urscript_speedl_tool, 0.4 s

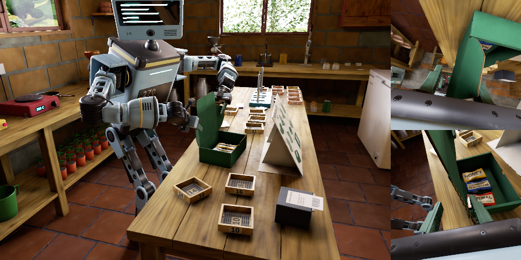R -13 468 1212, 36 61 71, 89 0 -45, 54. L 106 468 1451, -34 61 -72, 90 -1 -43, 54. Base. Camera 1406, -1 37 93, 100 2 0

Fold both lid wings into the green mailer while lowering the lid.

speedl(in_tool([0.050, -0.003, 0.074, 0.01, 0.33, 0.01]), a=5) # right
rq_move(148) # right
speedl(in_tool([-0.051, -0.002, 0.075, 0.01, -0.33, -0.01]), a=5) # left
rq_move(149) # left
set_base([0.000, 0.000, 0.000])
